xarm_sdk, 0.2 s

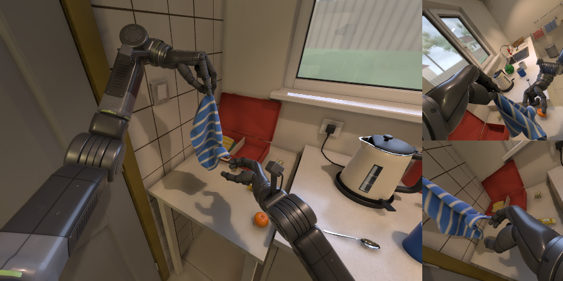R 499 69 1083, 31 91 -28, 95 -32 0, 36, tips 15 21 124, 24 72 125, 6 72 125, -10 40 66, -22 39 60. L 542 140 1308, 3 -54 -84, -5 84 -54, 0, tips 12 -40 125, 24 -45 124, 4 -48 126, -10 -43 56, -22 -42 51. Base. Head 14 30. Camera 91 23 1437, 83 21 -52, 24 -97 0
right.set_servo_cartesian([498.9, 68.7, 1082.8, 179.7, -73.7, 71.6])
right.set_gripper_position(315)
right.move_thumb(15.2, 21.5, 124.2)
right.move_index(23.6, 72.3, 125.1)
right.move_middle(6.2, 71.8, 125.3)
right.move_ring(-10.3, 40.1, 65.9)
right.move_little(-21.7, 39.2, 59.5)
left.set_servo_cartesian([541.7, 140.1, 1308.3, -147.1, -0.2, -177.0])
left.set_gripper_position(0)
left.move_thumb(12.5, -39.7, 124.7)
left.move_index(24.3, -45.4, 124.1)
left.move_middle(3.6, -48.2, 126.4)
left.move_ring(-9.9, -43.1, 55.9)
left.move_little(-22.0, -42.1, 50.6)
base.move(0.0, 0.0, 0.0)
head.move(13.9, 30.3)

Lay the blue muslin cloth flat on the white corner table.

right.set_servo_cartesian([501.3, 77.2, 1077.6, 179.5, -77.3, 71.8])
right.set_gripper_position(317)
right.move_thumb(15.3, 21.2, 124.2)
right.move_index(23.8, 73.0, 125.3)
right.move_middle(6.2, 71.7, 125.0)
right.move_ring(-10.4, 40.2, 66.0)
right.move_little(-20.6, 39.2, 59.1)
left.set_servo_cartesian([541.7, 140.0, 1308.4, -147.1, -0.2, -177.0])
left.move_thumb(16.7, -59.3, 117.7)
left.move_index(20.8, -38.2, 121.3)
left.move_middle(4.9, -37.9, 120.7)
left.move_ring(-9.8, -43.3, 55.6)
left.move_little(-21.4, -41.3, 51.3)
